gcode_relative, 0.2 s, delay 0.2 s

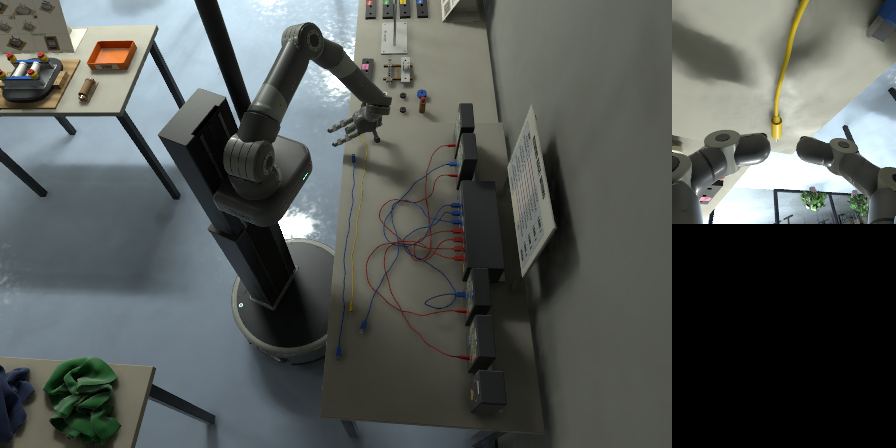R 110 579 41, -40 21 -89, -66 -74 13, 21, tips 0 -24 158, 30 123 158, 0 21 160, -30 124 158. Base. Camera 731 -588 1507, -30 42 -86, 89 45 -8

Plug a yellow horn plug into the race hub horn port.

G91 G1 X-0.9 Y0.8 Z-9.8 A0.3 B0.1 C0.3 S21.0
